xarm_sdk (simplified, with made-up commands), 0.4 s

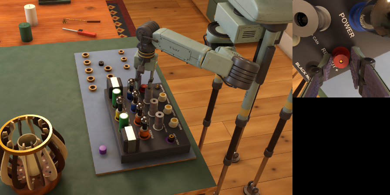R 571 72 83, 0 0 -100, 88 -48 0, 32. Base. Camera 881 1125 952, -22 -73 -65, -97 24 6
arm.set_servo_cartesian([570.7, 72.0, 83.4, 179.8, 0.1, 61.5])
arm.set_gripper_position(229)
base.move(0.0, 0.0, 0.0)

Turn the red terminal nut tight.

arm.set_servo_cartesian([570.4, 72.1, 83.7, 179.8, 0.1, 89.7])
arm.set_gripper_position(81)
base.move(-0.1, -0.1, 0.0)
